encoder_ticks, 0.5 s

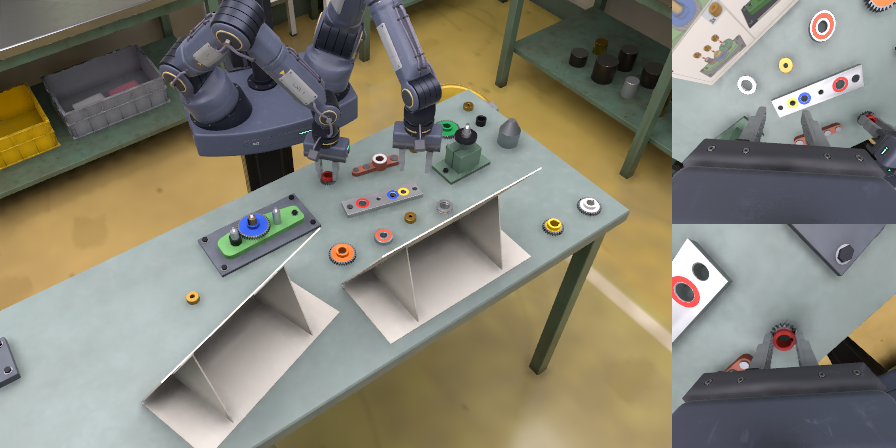R joints -39 59 9 110 -42 34 117, 305 81 874, -1 -1 -100, -55 -84 1, 31. L joints -28 36 -43 102 6 47 140, 460 258 983, 0 0 -100, -46 -89 0, 50. Torso joints 581. Base. Camera 1497 -267 2091, -63 19 -75, 32 95 -3
1607,2719,2148,3296,1575,2434,3378,31,1730,2459,1554,3210,2112,2583,3640,50,581,0,0,2048

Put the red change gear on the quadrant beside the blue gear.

1644,2656,2190,3305,1584,2497,3278,0,1793,2458,1556,3180,2114,2592,3584,50,581,0,0,2048
